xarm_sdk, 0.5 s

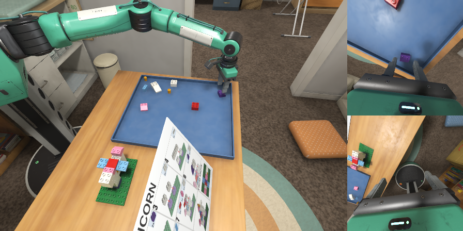R 498 11 1102, 0 0 -100, 0 -100 0, 110. L 412 876 842, -1 1 -100, -95 31 1, 46. Base. Camera 865 385 1398, -57 29 -77, 49 87 -3
right.set_servo_cartesian([498.4, 10.5, 1101.8, 180.0, 0.0, 0.0])
right.set_gripper_position(850)
left.set_servo_cartesian([412.0, 876.3, 842.1, 179.3, 0.5, -107.9])
left.set_gripper_position(355)
base.move(0.0, 0.0, 0.0)

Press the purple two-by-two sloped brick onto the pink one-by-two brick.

right.set_servo_cartesian([498.3, 10.3, 1101.8, 180.0, 0.0, 0.0])
left.set_servo_cartesian([412.2, 875.2, 813.1, 179.2, 0.2, -108.7])
base.move(0.1, 0.0, 0.0)
